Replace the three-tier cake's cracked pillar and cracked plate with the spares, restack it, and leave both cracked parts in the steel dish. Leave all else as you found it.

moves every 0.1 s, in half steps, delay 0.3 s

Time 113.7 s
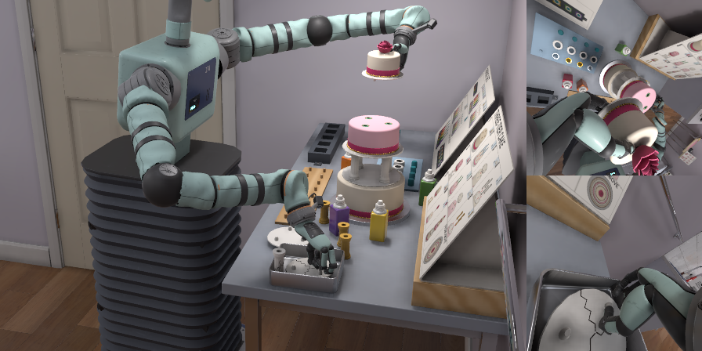C523 R528700578505599491550490414013t514521591i515555592m505538553e444645577 L585615719443495418503400504055t513492604i518425607m503425605e538604776

Rm500500505
Ri499500500
R497494501
R497484501
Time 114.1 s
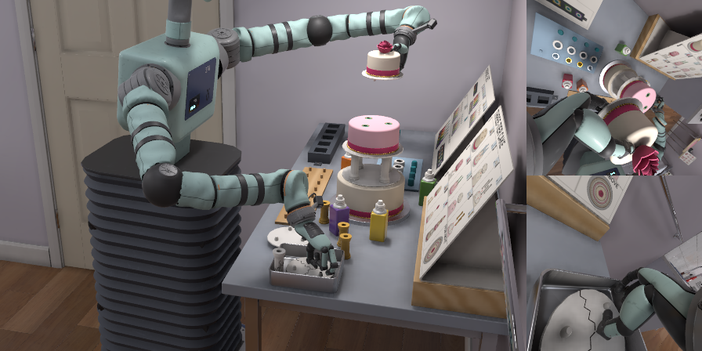C523 R528699578505599491550490414020t513516591i514563592m505536559e444645577 L585615719443495418503400504055t513492604i518425607m503425605e538604776

R499470502
R499456502
R497450501
R495462511502498501500
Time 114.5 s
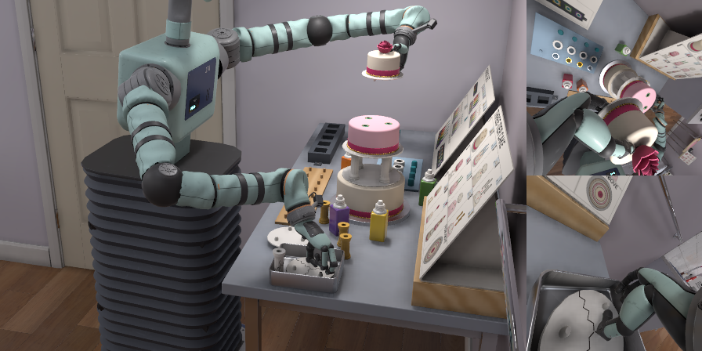C523 R528698578505599491550490414021t513516591i513563592m505536562e444645576 L585615719443495418503400504055t513492604i518425607m503425605e538604776

R491480525505494503500
R487488551506488506500
R483488577509484508500
R482492593511478512500
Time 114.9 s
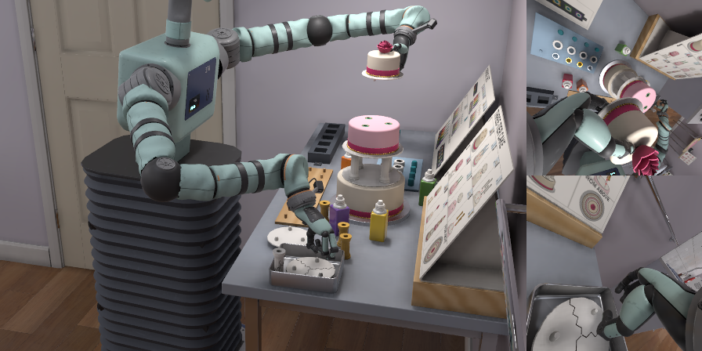C523 R528690579505600491551490414021t513516591i513563592m505536562e444641575 L585615719443495418503400504055t513492604i518425607m503425605e538604776

R483498600515474514500
R486508595517474515500
R490518588518472516500
R492528577517472515500
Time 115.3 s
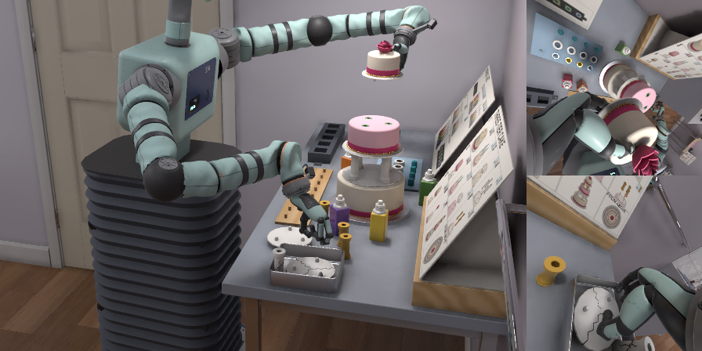C523 R525688595499600498561499421021t513516591i513563592m505536562e446642576 L585615719443495418503400504055t513492604i518425607m503425605e538604776

R492536566515474514500
R491532544511480512500
R494520525509488508500
R495508511505494503500
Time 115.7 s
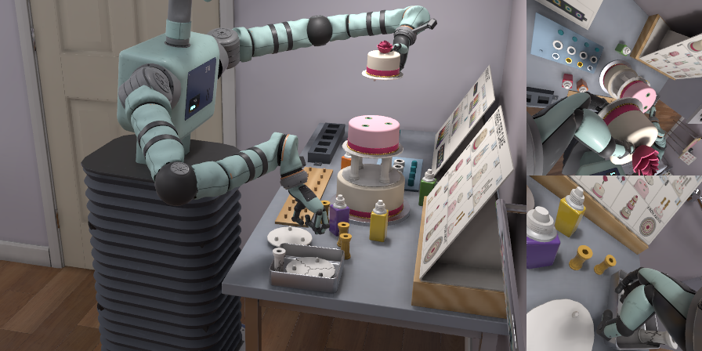C523 R523692614487599508576515436021t513516591i513563592m505536562e451646579 L585615719443495418503400504055t513492604i518425607m503425605e538604776

hold
hold
hold
R498504499
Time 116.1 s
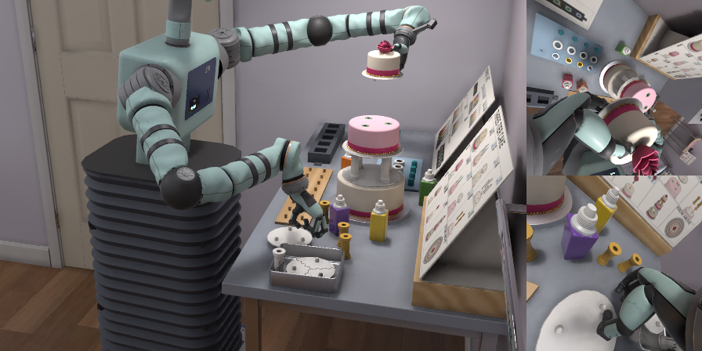C523 R522698621480597513581524446021t513516591i513563592m505536562e452650581 L585615719443495418503400504055t513492604i518425607m503425605e538604776

R498510499500498500500
R499516502
R499520502
R498518499
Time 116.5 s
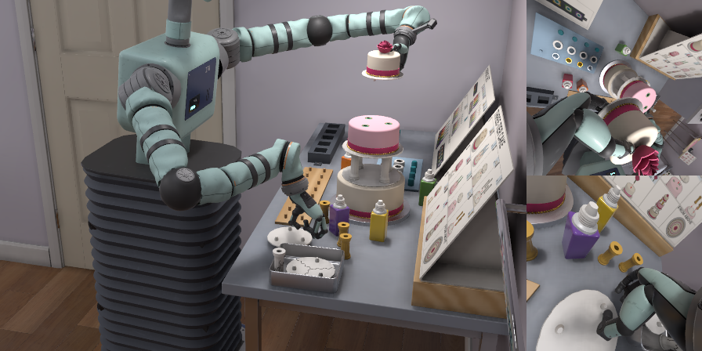C523 R522699621480597513581524446021t513516591i513563592m505536562e452650581 L585615719443495418503400504055t513492604i518425607m503425605e538604776

R496514500t500503500i500497500
R497508501t501505500i501495500
R498502499i501495500
R498500499i501495500
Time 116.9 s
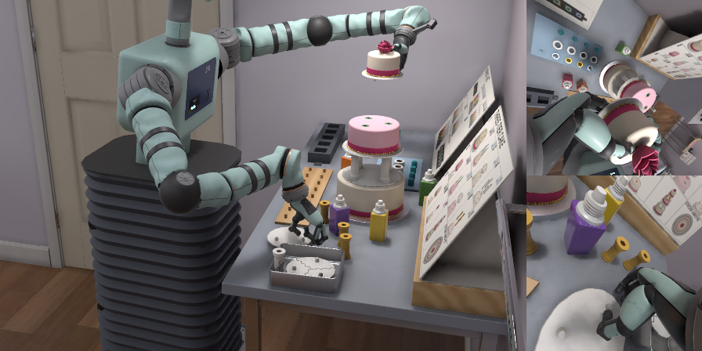C523 R522703621479597513581524447021t513516591i513563592m505536562e452652582 L585615719443495418503400504055t513492604i518425607m503425605e538604776

Rt500502500i500495500
Ri500495500
Rt500502500i500495500
Rt500500499i500498499
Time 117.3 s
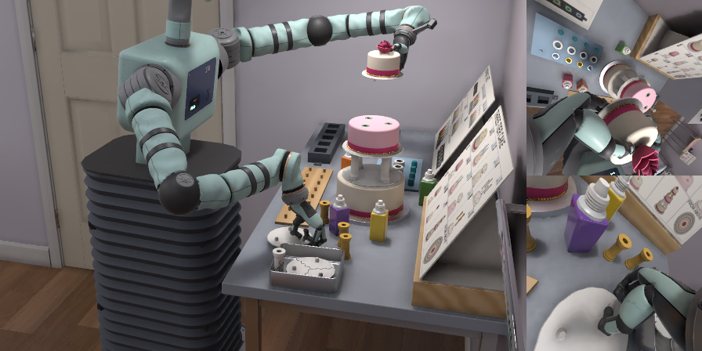C523 R522704621480597513581524447013t514521591i515557592m505536562e451653583 L585615719443495418503400504055t513492604i518425607m503425605e538604776

Rt500502499i501497498m500500499
Rt500505498i501495497m500500497
hold
Rt501506498i501493498m500500497
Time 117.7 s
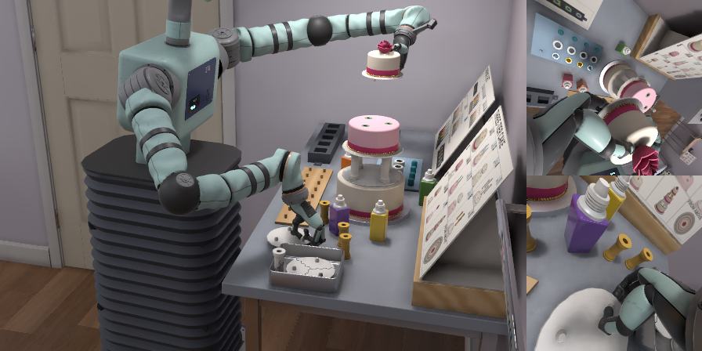C523 R522704621480597513581524447012t514521591i514554592m505536562e451653583 L585615719443495418503400504055t513492604i518425607m503425605e538604776

Rm500500497
Ri501493497
Rm500500497
hold
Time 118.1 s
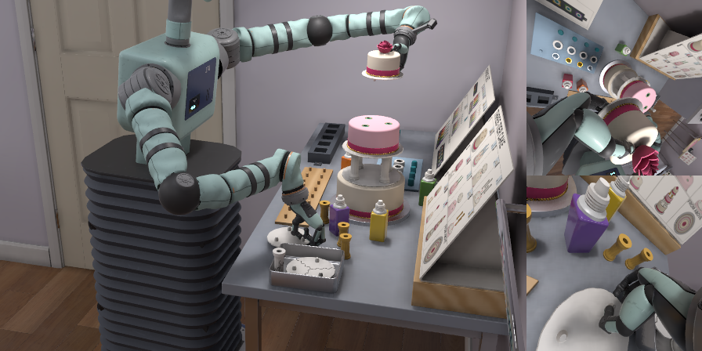C523 R522705621480597513581524447010t514522590i515554592m505536559e451653583 L585615719443495418503400504055t513492604i518425607m503425605e538604776

hold
Rm500500498
R497496501
R497488501
R497480501
R497476501m500501499
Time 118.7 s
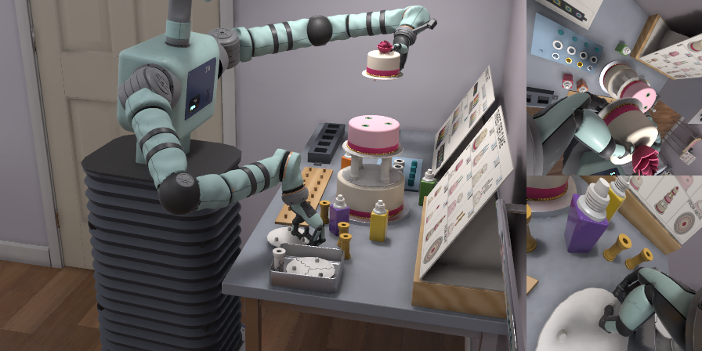C523 R522704621480597513581524447010t515523591i515554592m505536555e451653583 L585615719443495418503400504055t513492604i518425607m503425605e538604776

R498478499
R498486499 Lt500473495m501515498
hold
hold
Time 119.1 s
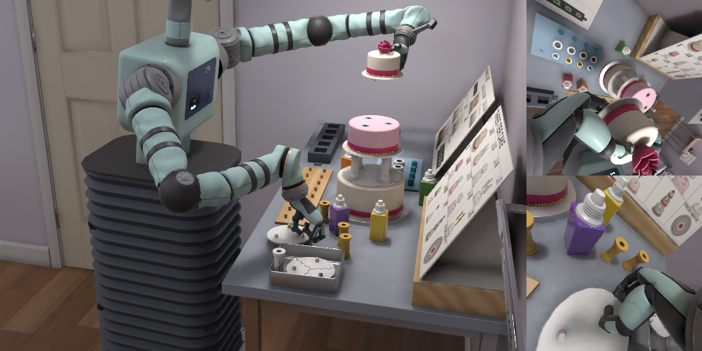C523 R522701621480597513581524447010t515523591i515553592m505537554e452652582 L585615719443495418503400504055t513492604i518425607m503425605e538604776

hold
R501484503
R505466508500498500500
R513444517
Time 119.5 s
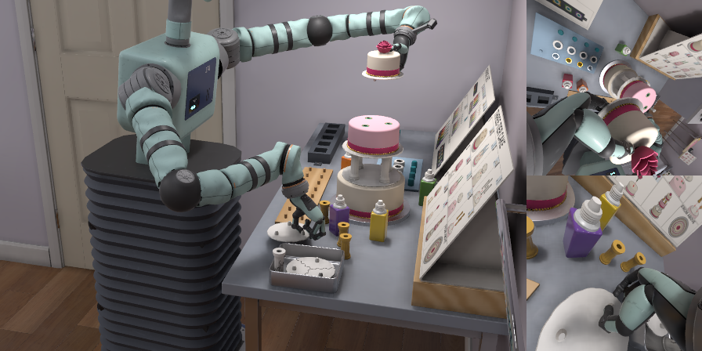C523 R522700621480597513581524447010t515523591i515553592m505537553e452651582 L585615719443495418503400504055t512492604i518425607m504425605e538604776

R519424526502496501500
R527410533
R533402537500496500500
R537402539500494500500t499506497i501493498
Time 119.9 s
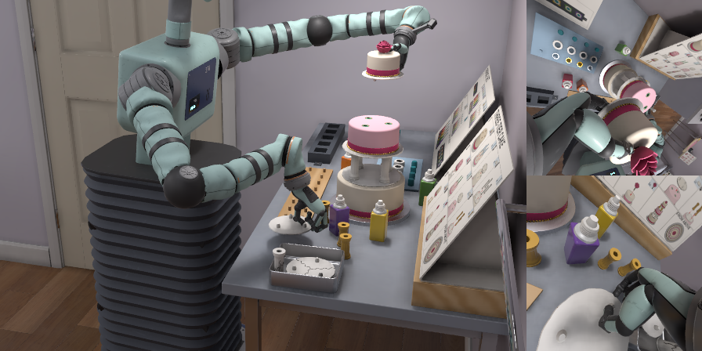C523 R524694623480597513582524447010t515523591i515553592m505537553e455648582 L585615719443495418503400504055t512492604i518425607m504425605e538604776

R537404539502494501500t500504499
R538404540502496501500t500499502i500501503m500499509 Lt502473495m500515498
R541406544502496501500t500501502i500498502
R538416540500494500500t500502502e551452539
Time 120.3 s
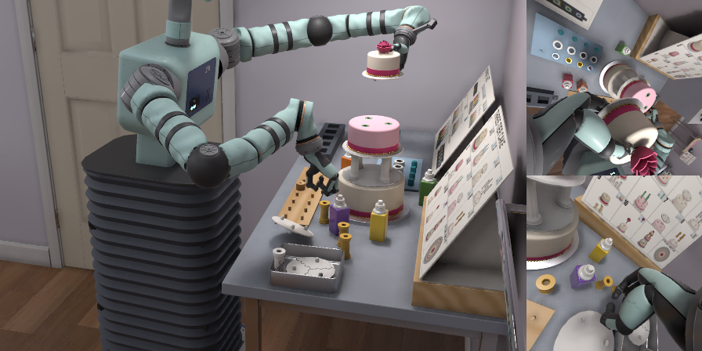C523 R531673631479597512583524451002t515527589i516547589m505537553e468636584 L585615719443495418503400504055t512492604i518425607m504425605e538604776

R521452523t500504501i500496501
R503486507t500505500i500497500
Rt500505500m500500501
Rt500504500 Lt503473495
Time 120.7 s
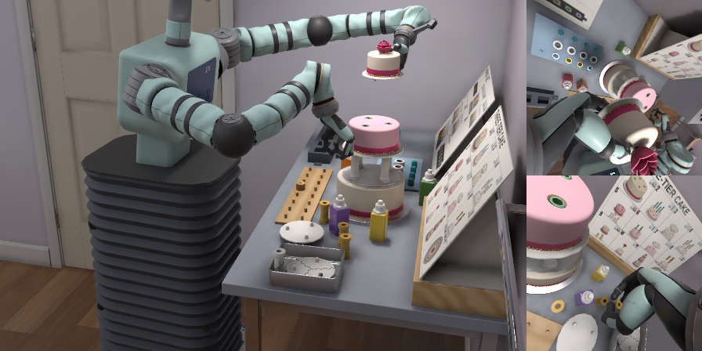C523 R541654640477597512585526454000t515529590i516546591m505536561e481622591 L585615719443495418503400504055t512492604i518425607m504425605e538604776

R493500496500502500500t500496500i499507500
R488508493500508500500t500489500i499513500
R478520482500514500500t499484500i498517500
R467532470500524500500t499488499i498514499
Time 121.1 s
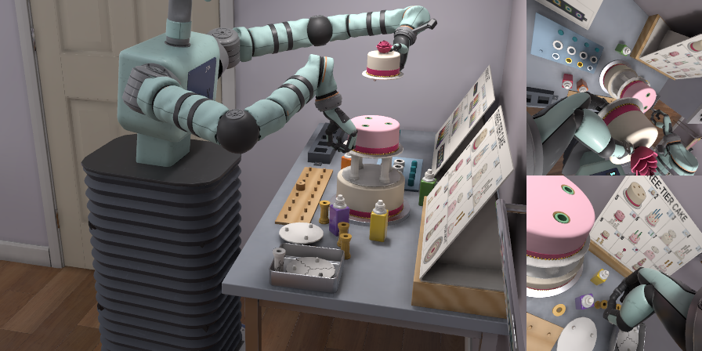C523 R541652641478597512585525454000t515533591i516544592m505536562e482622592 L585615719443495418503400504055t512492604i518425607m504425605e538604776

R458542465500530500500t499491500
R454548460500532500500i499503500
R454550460500534500500i500501500
R458552462500536500500e468524480
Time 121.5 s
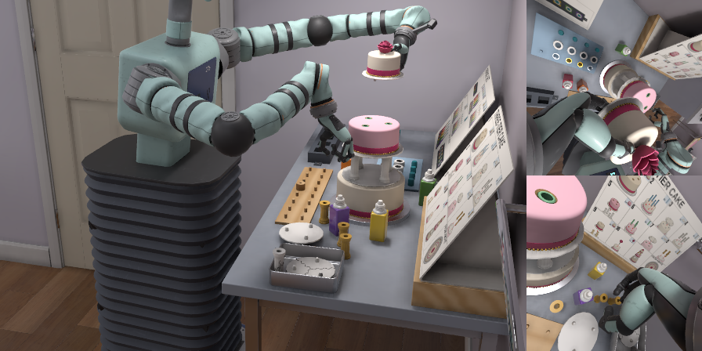C523 R538657637479597514580525445015t514520591i514559592m505536562e478622589 L585615720443495418503400504055t513492604i518425607m504425605e538604776

R464554468500534500500
R470558472498534499500
R477562476498534499500
R486566482500534500500
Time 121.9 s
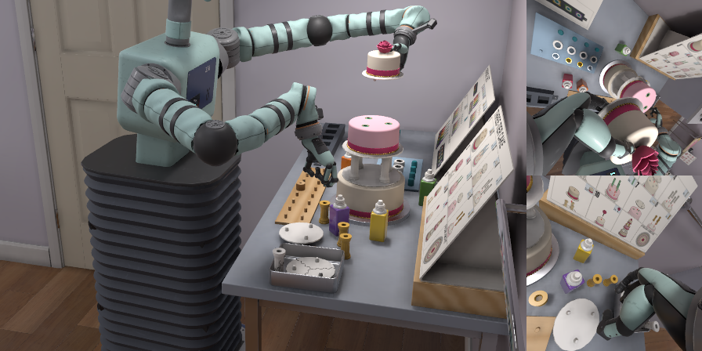C523 R528669629484597519563525426020t514516591i514562591m505536562e470626583 L585615719443495418503400504055t513492604i518425607m504425605e538604776

R491568488500532500500
R494568494500526500500
R497558498498518499500e500544514
R496540500498510499500
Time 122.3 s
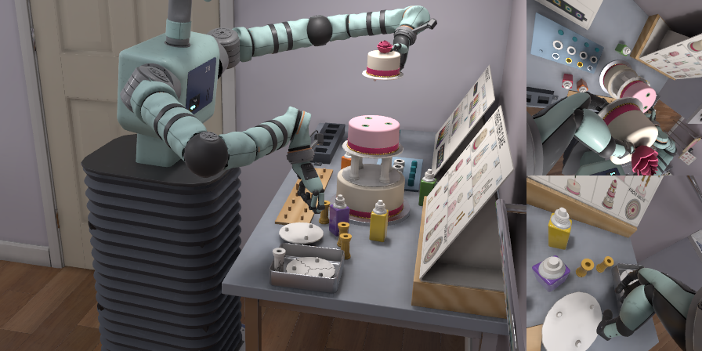C523 R524684624490597522541525412021t514516591i514563591m505536562e466631581 L585615719443495418503400504055t513492604i518425607m504425605e538604776

R496522500
R497508501500502500500
R497500501
hold
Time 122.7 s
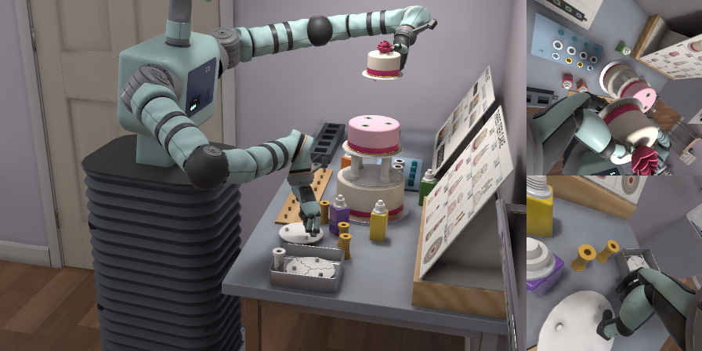C523 R523697623493597523528524407021t514516591i514563591m505536562e466639584 L585615719443495418503400504055t513492604i518425607m504425605e538604776

hold
R497502498
R497510498
R497516498
R498520499501502498500
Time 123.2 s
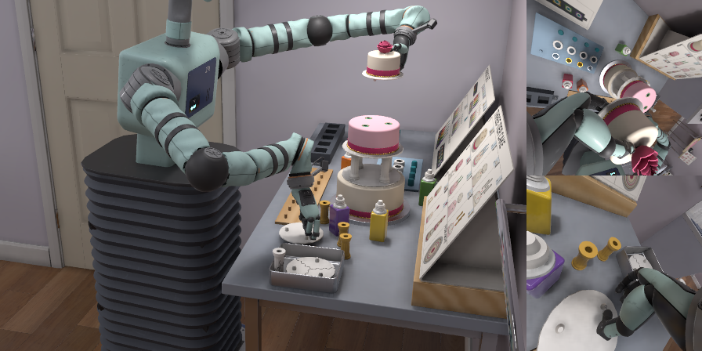C523 R523698623493597523527524407021t514516591i514563591m505536562e466640584 L585615719443495418503400504055t513492604i518425607m504425605e538604776

R497518501
R497512501t500503499i500497500
R498508499t501505500i501495501
R498504499i501495500
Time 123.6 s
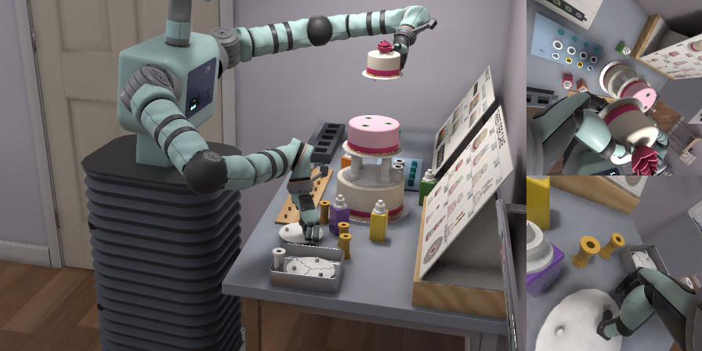C523 R523702623493597524526525407021t514516591i514563591m505536562e465642584 L585615719443495418503400504055t513492604i518425607m504425605e538604776

Ri501495500
Rt500502500i500495500
Rt500502500i500495500
Rt500502500i500499500
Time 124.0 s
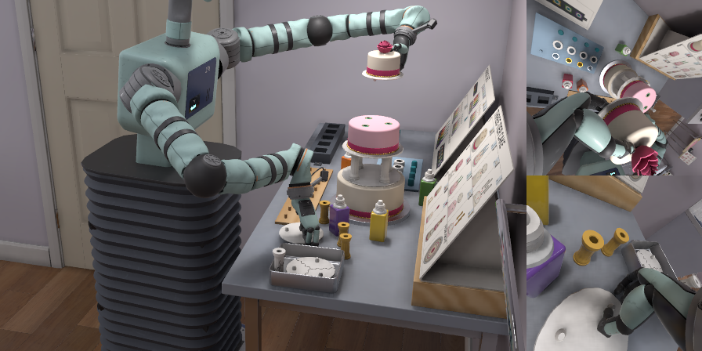C523 R523705623494597524526525407015t514520591i514559592m505536562e465644585 L585615719443495418503400504055t513492604i518425607m504425605e538604776

Rt500500499i501499499
Rt500502498i501497498m500500498
Rt500504498i501494497m500500497
hold
Rt500505498i500494498m500500497
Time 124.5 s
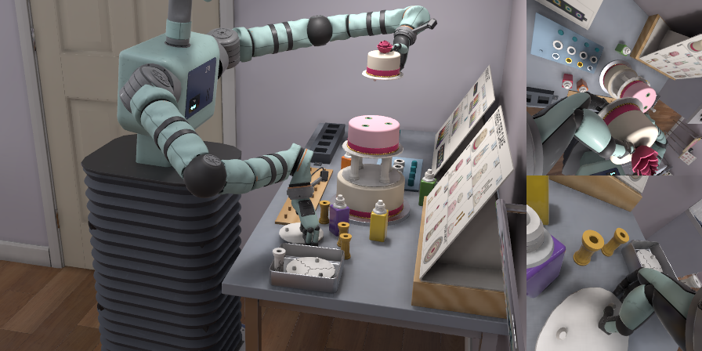C523 R523705623494597524526525407012t514521591i515555592m505536562e465644585 L585615719443495418503400504055t513492604i518425607m504425605e538604776

Rm500500497 Lt503473495
Rt500505498
Ri501494498m500500497
hold
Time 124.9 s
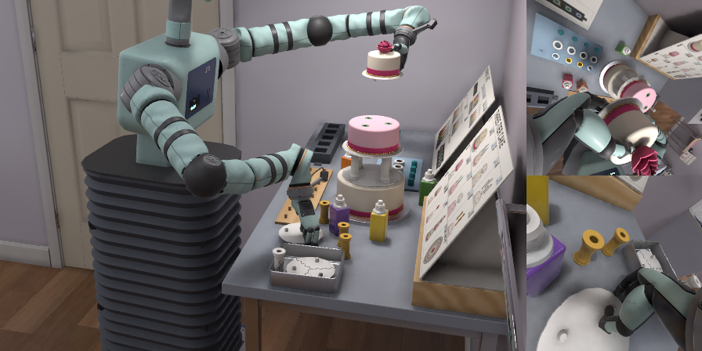C523 R523705623494597524526525407010t514522590i515554591m506536559e465644585 L585615719443495418503400504055t513492604i518425607m504425605e538604776

hold
Ri501493498m500500498
R496496500
R496490500
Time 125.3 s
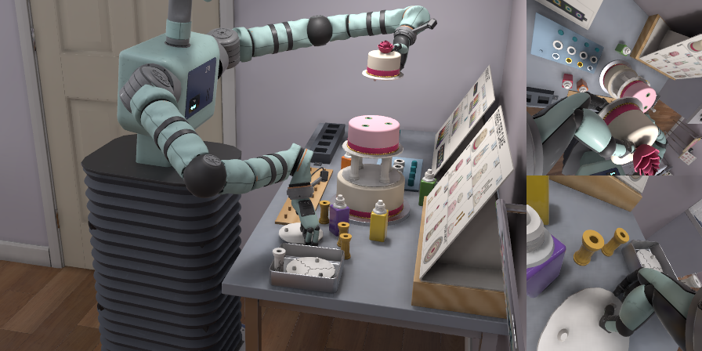C523 R523705623494597524526525407009t514523590i515554591m506536556e465644585 L585615719443495418503400504055t514492604i518425607m504425605e538604776

R497482501m500501499
R497476501
R498476499t500504498i501495498m500501499
R498484499t500503500i500497500
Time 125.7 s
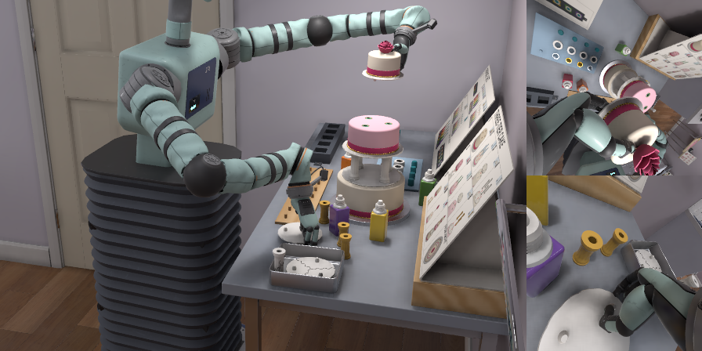C523 R523704623494597524526525407009t514523590i515554592m506536554e465644585 L585615719443495418503400504055t514492604i518425607m504425605e538604776

Rt500503500i500498500
Rt500502502i500498502m500499509 Lt500473495
R497498501t500503502i500497502
Rt500503502
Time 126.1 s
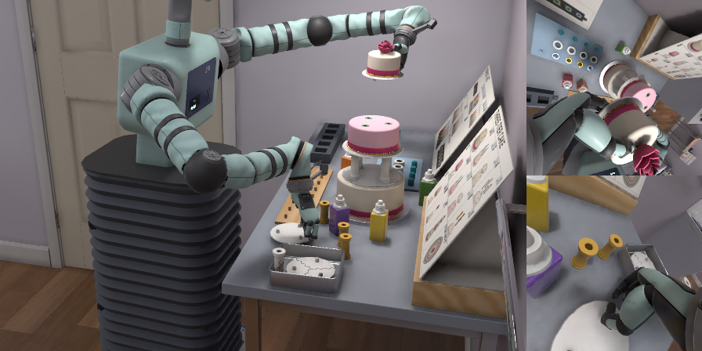C523 R523700623494597524526525407002t514527589i516548590m506538553e465641584 L585615719443495418503400504055t514492604i518425607m504425605e538604776

Rt500504500i500496500
Rt500505500
Rt500498500i499505500
R497492501t500492500i499511500
